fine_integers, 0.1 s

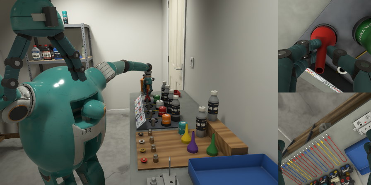R 388 -327 493, 0 0 -100, 0 100 0, 126, tips 0 -75 146, 12 74 147, -12 74 147. L -20 840 81, -5 2 -100, 96 -29 -5, 5, tips 0 10 145, 12 -13 146, -12 -11 146. Base. Camera 724 -546 572, -49 82 -29, 86 50 -4
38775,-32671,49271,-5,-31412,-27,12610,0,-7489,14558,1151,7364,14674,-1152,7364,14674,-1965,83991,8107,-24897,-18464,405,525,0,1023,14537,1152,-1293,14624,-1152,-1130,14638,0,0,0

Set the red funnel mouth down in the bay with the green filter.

38811,-32682,49251,-4,-31409,-28,12610,0,-7487,14559,1152,7361,14675,-1152,7361,14675,-1974,83973,7913,-24892,-18466,398,0,0,153,14209,1151,-637,14401,-1152,-494,14402,10,0,-1
